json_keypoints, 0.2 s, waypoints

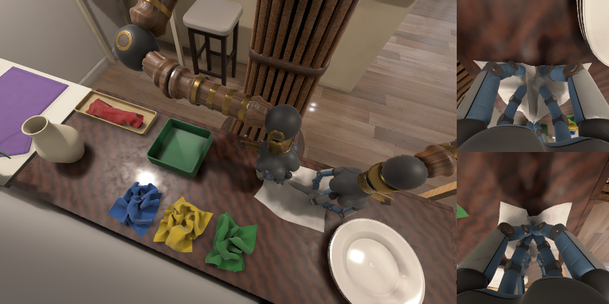R 505 102 70, 0 15 -99, -72 68 10, 3, tips 0 -11 178, 10 -1 178, 2 11 181, -11 -2 181. L 500 280 25, 1 -27 -96, 69 70 -19, 45, tips 0 32 179, 33 0 179, 0 -32 179, -33 0 178. Base. Camera 818 41 745, -44 -15 -88, -36 93 2
{"right": {"points": [505.5, 84.4, 188.7, 513.6, 94.1, 68.8, 497.0, 109.9, 71.1], "thumb": [0.0, -11.5, 178.2], "index": [10.2, -0.9, 178.2], "middle": [1.9, 11.2, 180.8], "ring": [-10.5, -1.5, 180.8]}, "left": {"points": [498.4, 312.0, 140.4, 522.1, 302.0, 18.8, 477.3, 257.1, 30.9], "thumb": [0.0, 31.7, 179.0], "index": [32.8, 0.1, 179.0], "middle": [0.1, -32.4, 178.5], "ring": [-32.7, 0.1, 178.5]}, "base": [0.0, 0.0, 0.000]}

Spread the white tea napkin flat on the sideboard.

{"right": {"points": [506.2, 85.1, 204.6, 512.6, 98.7, 85.1, 498.2, 112.3, 87.5], "thumb": [0.0, -4.9, 174.3], "index": [-1.0, -0.2, 171.7], "middle": [0.0, -5.8, 170.9], "ring": [6.5, 0.4, 170.8]}, "left": {"points": [498.0, 311.9, 137.7, 522.1, 302.4, 15.8, 475.2, 255.5, 28.9], "thumb": [0.0, 34.0, 179.8], "index": [33.5, 0.5, 179.0], "middle": [0.1, -32.5, 178.5], "ring": [-32.9, 0.1, 178.4]}, "base": [-0.1, 0.0, 0.000]}
